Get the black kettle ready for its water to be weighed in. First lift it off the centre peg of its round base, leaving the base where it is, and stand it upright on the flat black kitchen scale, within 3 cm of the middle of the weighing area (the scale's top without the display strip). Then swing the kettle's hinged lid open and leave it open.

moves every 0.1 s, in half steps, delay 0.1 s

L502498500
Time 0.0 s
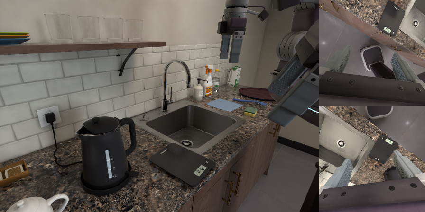C522 R560523411500600500497500400094e620432418 L549530322474591532547483587094e613432321

R494502499498506498500
R484506498492514497500
R471512496487524496500 L500500502
R461516495485530496500
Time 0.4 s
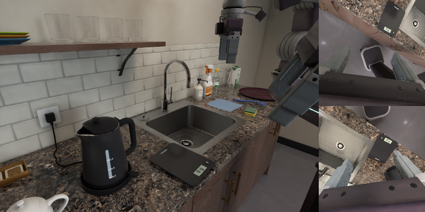C522 R557524410501600496489496401094e617432418 L549530322474591532547483587094e614432321

R457516493483532494500
R459516493481532494500 L500498500
R459516493483532496500
R459516493483534496500
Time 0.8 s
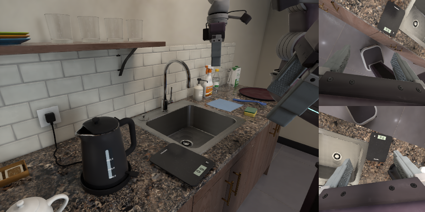C522 R548528409504598483466485407094e606434418 L549530322474591532547483587094e613432321

R459514493483534494500
R457514493483534494500
R457516493481532496500
R457516495481532496500
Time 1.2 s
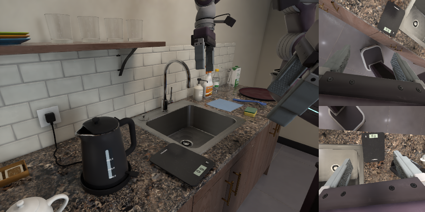C522 R538531407503595470443477421094e596438420 L549530322474591532547483587094e613432321

R457514495483534494500
R457514493483534494500
R457514493483534496500
R457514493483534496500
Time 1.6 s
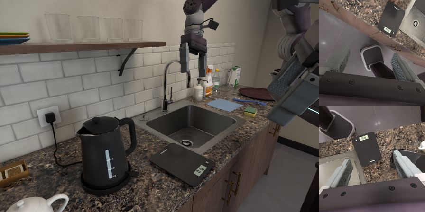C522 R529535406499591458425471441094e587442423 L549530322474591532547483587094e613432321

R457514493481534496500
R457514493481532496500
R457514495483532496500
R455514496483534494500
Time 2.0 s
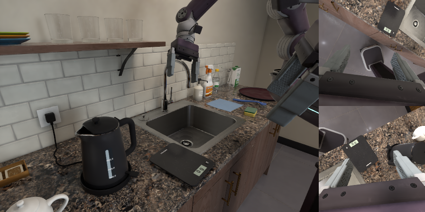C522 R519539405491585448412469465094e579447425 L549530322474591532547483587094e613432321

R455514496483534494500
R455514496483534496500
R455512496483534496500
R455512496481534496500
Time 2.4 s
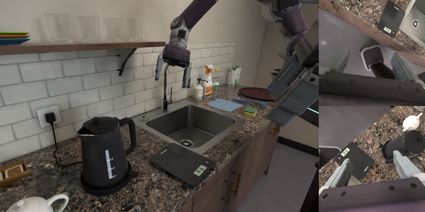C522 R508542404481578441405471492094e573452428 L549530322474591532547483587094e614432321

R455514497481534496500
R455514497483534496500
R455512496483534494500
R453512496483534494500
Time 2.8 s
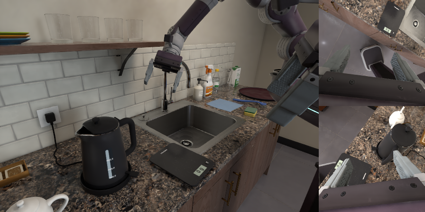C522 R498546403469571437405476519094e568458429 L549530322474591532547483587094e614432321

R455514497483534496500
R455514497483534496500
R455512497483534496500
R454512500483534496500
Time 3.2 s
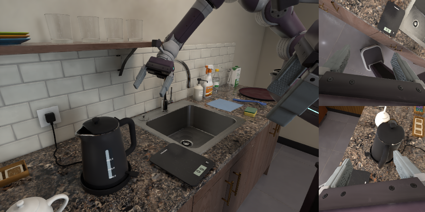C522 R488549402457565438412484545094e563463429 L549530322474591532547483587094e614432321

R456512499483534494500
R456514499483534494500
R459512497483530496500
R466510498486526498500
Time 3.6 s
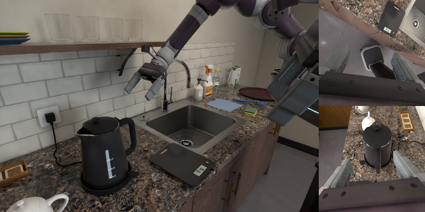C522 R477552402445560442425495566094e559469428 L549530322474591532547483587094e614432321

R478506501492518499500
hold
R502498498500502500500
hold
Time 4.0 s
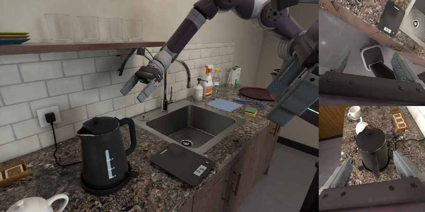C522 R473554402440557445432500574094e557472427 L549530322474591532547483587094e614432321

R502498500500500500496
R500508498
R495524495500500500492
R491546491502500500500
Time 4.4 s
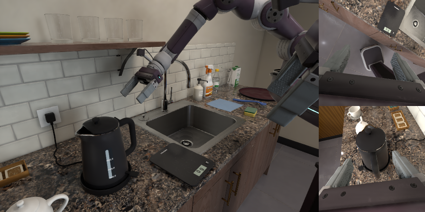C522 R473555402440558445432500574083e557472427 L549530322474591532547483587094e614432321

R488566487504498498492
R486580484
R484588482502498498493
R484584484504498498500
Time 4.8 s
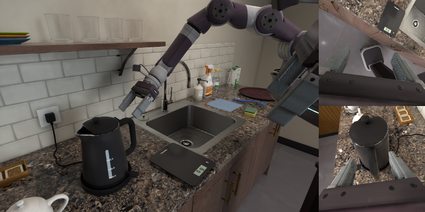C522 R469571399442560445431500573068e552483426 L549530322474591532547483587094e614432321

R486574486
R488558485
R488542485502500500496
R488530485
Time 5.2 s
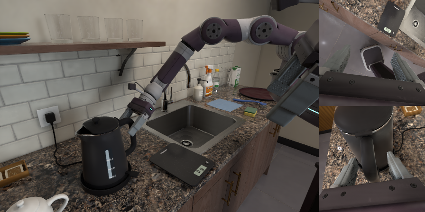C522 R466586395443561445431500572064e547499424 L549530322474591532547483587094e614432321

R486524486
R491516491
hold
R500498500
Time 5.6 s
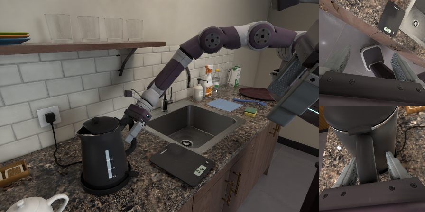C522 R463591392444562445430500572064e546506422 L549530322474591532547483587094e614432321

hold
R502496500500500500460
R502496500500500500460
R502498500500500500460
R502498500500500500470
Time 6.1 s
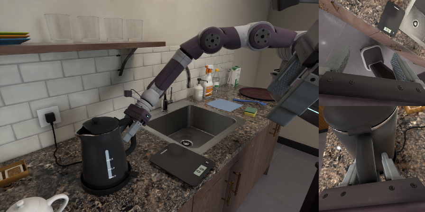C522 R463591392444562445430500572030e546506421 L549530322474591532547483587094e614432321

hold
R502490500
R502478500498500502500
R502458500
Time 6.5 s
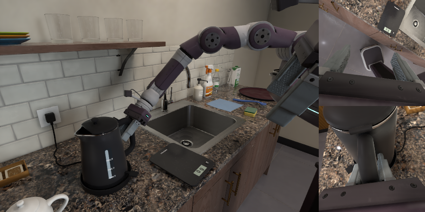C522 R463590392444562446431500572028e546506421 L549530322474591532547483587094e614432321

R502440500497500504500
R502434500495500507500
R500444500
R498462500
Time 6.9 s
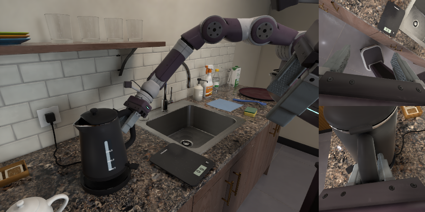C522 R464581392444562446431500572028e547498421 L549530322474591532547483587094e614432321

R498480500
hold
R502490500495500505500
hold
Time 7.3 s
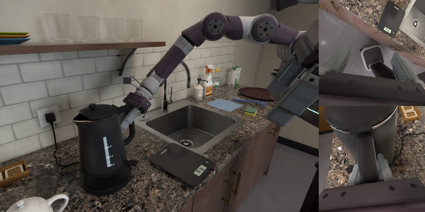C522 R463579392444562445431500572028e547495421 L548530322474591532547483587094e614432321

hold
R502492502497500504500
hold
R508492503
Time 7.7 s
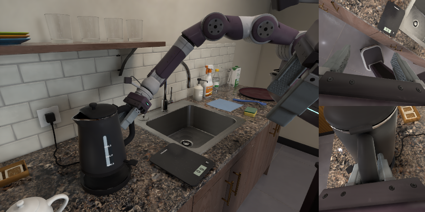C522 R463578392443560445431500572028e547495422 L549530322474591532547483587094e614432321

R527492507
R550492514
R575494521
R590494525
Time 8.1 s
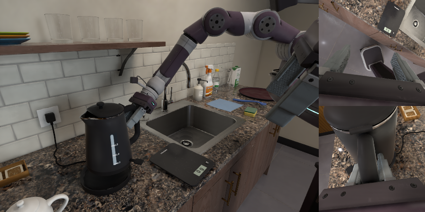C522 R470578395442560445431500572028e549492423 L548530322474591532547483587094e614432321

R596496526
R596496528e517462524 Le498500498
R596498526
R594498527
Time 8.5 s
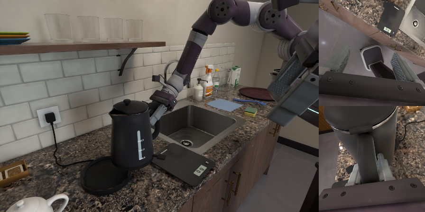C522 R490578401442560445431499573028e554482427 L549530322474591532547483587094e614432321

R596498524
R596496524
R598496524
R596496526
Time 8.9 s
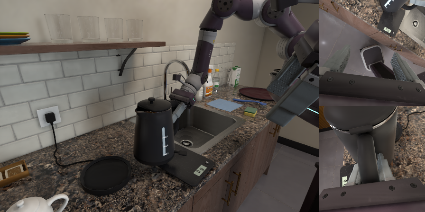C522 R510578407442560445431499572028e559477433 L549530322474591532547483587094e614432321

R594500525
R585504522
R564518514498498500500
R541528507e510528517 Le498500500
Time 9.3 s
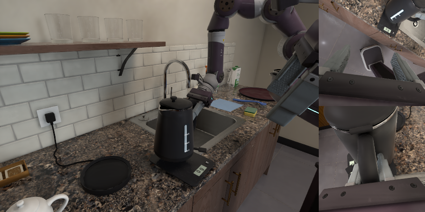C522 R528580412442560445431499572028e565476442 L549530322474591532547483587094e614432321

R522534501498500500500e501536510
R510532501498500500500e495534507
R506526499e496530502 Le500500500
R504516500e498522502
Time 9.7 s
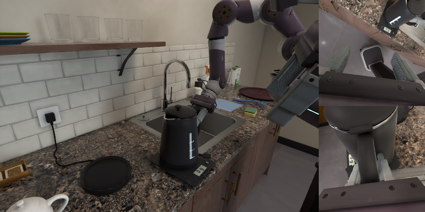C522 R531588413443562446431500572028e565482444 L549530322474591532547483587094e614433321

Re500510500
hold
R504496500
hold
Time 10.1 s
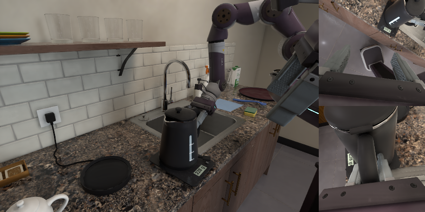C522 R531590413443561446431499572028e565485445 L549530322474591532547483587094e614432321

R502500498500500498527
hold
hold
R504498500
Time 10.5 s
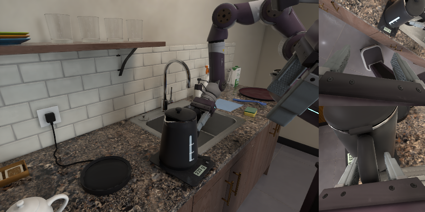C522 R531590413443562446431500572055e565485444 L549530322474591532547483587094e614432321

R504494501500500500505
R506482503
R509466505500500500506
R511442505
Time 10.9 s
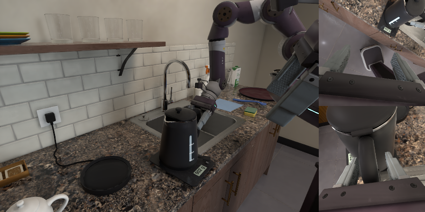C522 R532588413443562446431500572066e565484445 L549530322474591532547483587094e614432321

R508422503
R502410500
R493408493500500500504
R479414478
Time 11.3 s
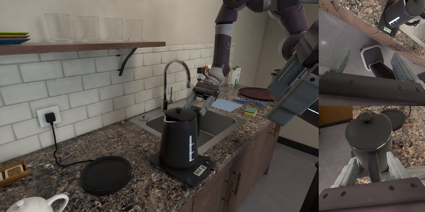C522 R533571414443562446431500572070e572469442 L549530322474591532547483587094e614432321

R465428464500498498500
R452454452502498498500
R445480446502500498500
R454494455502500498500
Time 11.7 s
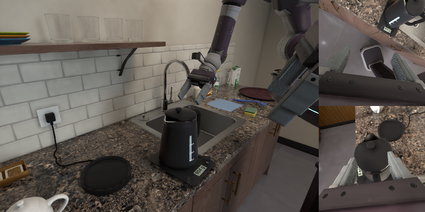C522 R524559406444564447431500572070e578456432 L549530322474591532547484587094e614432321

R470496469
R488498487
R500498498
hold
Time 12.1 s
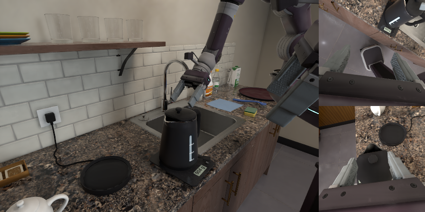C522 R518558400445565447431500572070e575456427 L549530322474591532547483587094e614432321

hold
hold
hold
R502498500
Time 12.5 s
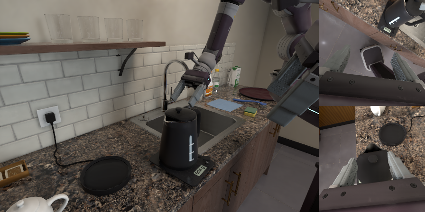C522 R518558400445564447431500572070e575457427 L549530322474591532547483587094e614432321

hold
hold
R495510495500500500485
R488522487500500500470
R484526484
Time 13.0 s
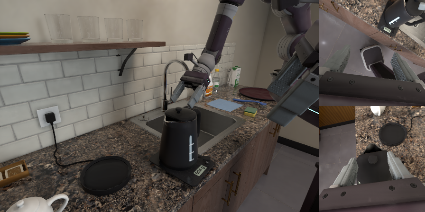C522 R517560399445564447431500572053e574457426 L549530322474591532547483587094e614432321

R484524486
R491514491
hold
hold
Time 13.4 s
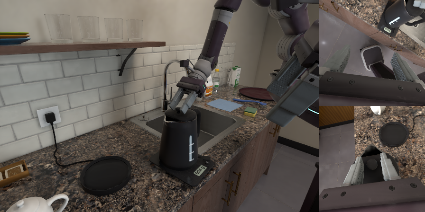C522 R514565397445564447431500572040e570462425 L549530322474591532547483587094e614432321

R504496501500500500478
hold
hold
hold
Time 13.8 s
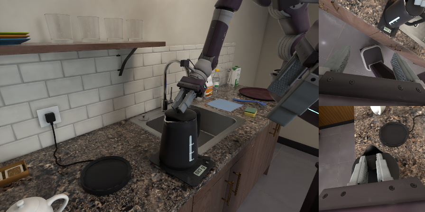C522 R514564397445565447431500572023e570462425 L549530322474591532547483587094e614432321

R502496500500500502494
R504486503498500502500
R509474507498500502500
R514466512497500504500
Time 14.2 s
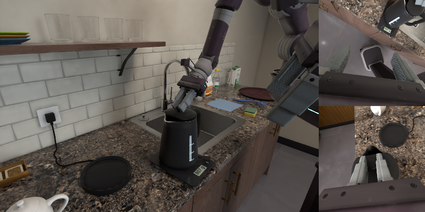C522 R515563397445564446431500572023e571461425 L549530322474591532547483587094e614432321

R520464516495500505500
R525464521495500505500
R529466525495500505500
R532472528495500505500
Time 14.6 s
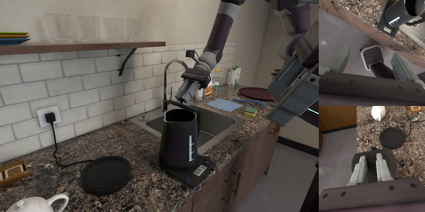C522 R519555401442560444431500572024e576456428 L549530322474591532547483587094e614432321

R534478532497500504500
R534484532497500504500
R534490530497500504500
R530496527496500502500
